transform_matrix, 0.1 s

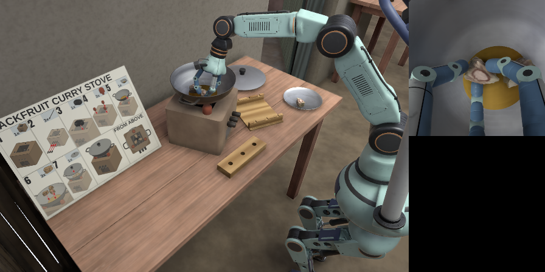R 594 121 231, 16 29 -94, 67 -73 -12, 27, tips 0 -21 147, 20 11 146, -18 11 146. Base. Camera 117 963 899, 37 -64 -68, -87 -50 0
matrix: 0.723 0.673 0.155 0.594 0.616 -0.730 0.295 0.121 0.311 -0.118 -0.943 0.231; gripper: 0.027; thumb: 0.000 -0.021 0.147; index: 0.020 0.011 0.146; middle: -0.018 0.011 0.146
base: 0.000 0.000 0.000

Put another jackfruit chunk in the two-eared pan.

matrix: 0.723 0.673 0.155 0.594 0.616 -0.730 0.295 0.121 0.312 -0.118 -0.943 0.231; gripper: 0.012; thumb: 0.000 -0.018 0.145; index: 0.014 0.008 0.144; middle: -0.013 0.008 0.145
